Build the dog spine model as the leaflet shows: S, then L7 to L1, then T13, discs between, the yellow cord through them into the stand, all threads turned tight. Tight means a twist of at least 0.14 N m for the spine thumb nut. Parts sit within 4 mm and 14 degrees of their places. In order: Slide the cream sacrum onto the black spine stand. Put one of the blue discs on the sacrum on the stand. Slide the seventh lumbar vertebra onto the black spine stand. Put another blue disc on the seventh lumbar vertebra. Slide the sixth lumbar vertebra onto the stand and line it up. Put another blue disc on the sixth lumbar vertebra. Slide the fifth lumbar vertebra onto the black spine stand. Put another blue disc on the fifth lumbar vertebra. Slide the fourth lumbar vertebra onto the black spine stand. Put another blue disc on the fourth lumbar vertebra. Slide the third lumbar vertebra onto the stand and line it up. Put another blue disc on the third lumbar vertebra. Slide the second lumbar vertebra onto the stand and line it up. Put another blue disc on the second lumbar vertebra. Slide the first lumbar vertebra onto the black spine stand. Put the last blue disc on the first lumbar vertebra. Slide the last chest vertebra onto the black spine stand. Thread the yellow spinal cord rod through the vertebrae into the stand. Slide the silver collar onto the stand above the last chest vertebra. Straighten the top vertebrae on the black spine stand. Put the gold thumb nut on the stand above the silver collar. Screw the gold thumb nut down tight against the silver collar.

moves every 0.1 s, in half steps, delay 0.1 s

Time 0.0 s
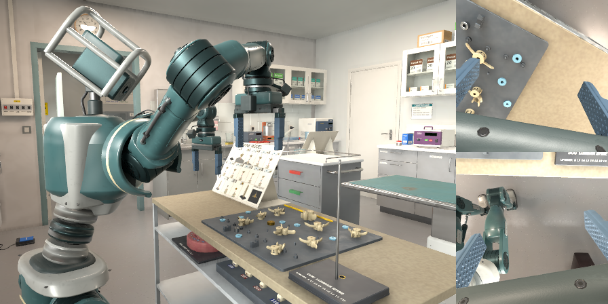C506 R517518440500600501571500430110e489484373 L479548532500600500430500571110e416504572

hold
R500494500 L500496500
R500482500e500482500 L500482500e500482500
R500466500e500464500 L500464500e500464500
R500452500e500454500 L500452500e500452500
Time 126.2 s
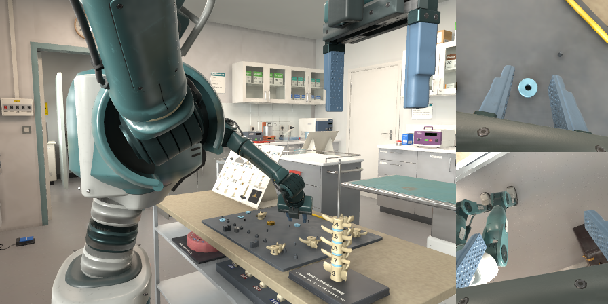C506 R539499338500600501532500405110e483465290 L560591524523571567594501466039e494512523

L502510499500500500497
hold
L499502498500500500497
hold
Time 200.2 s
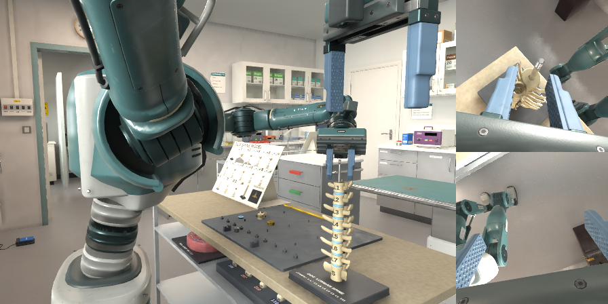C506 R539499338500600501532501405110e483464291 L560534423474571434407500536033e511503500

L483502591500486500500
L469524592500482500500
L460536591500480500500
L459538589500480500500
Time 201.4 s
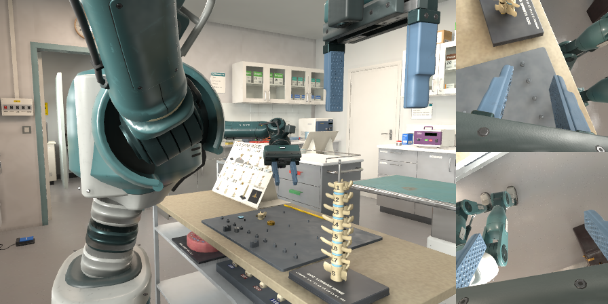C506 R539499338500600501532501405110e483464290 L541548478501571430400500499042e466509540

L460538591500480500500
L459540592500480500500
L459540592500480500500
L459540592500480500500
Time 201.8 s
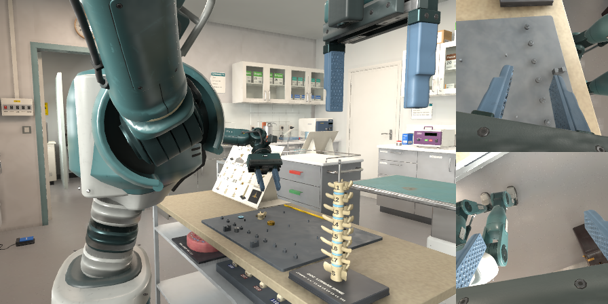C506 R539499338500600501532501405110e483464290 L532557497511571430401500484042e449510544

L459540592500478500500
L459540592500478500500
L459542592501480502500
L459544589501480502500
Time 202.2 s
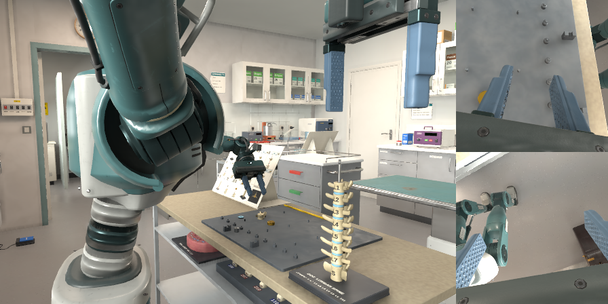C506 R539499338500600501532501405110e483464290 L524565517522571433405500468042e437510544

L464546583500480500500
L466548576500482500500
L472554564501484502500
L476558550501484502500
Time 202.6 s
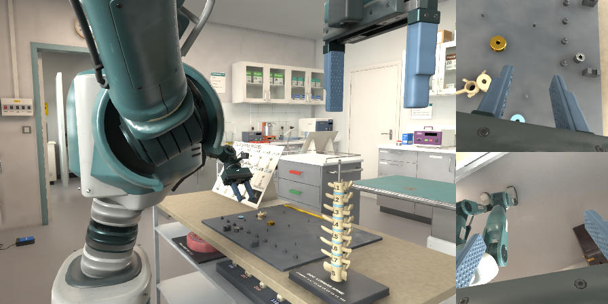C506 R539499338500600501532501405110e483464290 L515576537533570437411499454042e432510544

L487556528500488500500
L494548512500492500500e510508500
L500530503
hold
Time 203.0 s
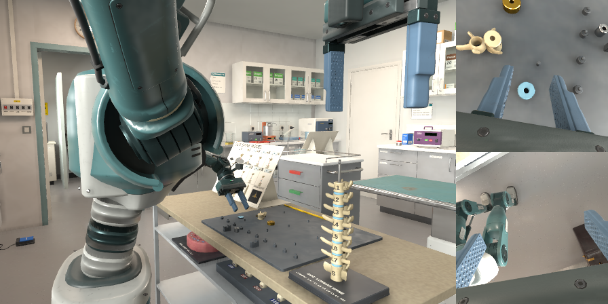C506 R539499338500600501532500405110e483464290 L511586544537570440416499446042e433513543

hold
hold
L500512500500500500497
L502524499
L502526499500500500497
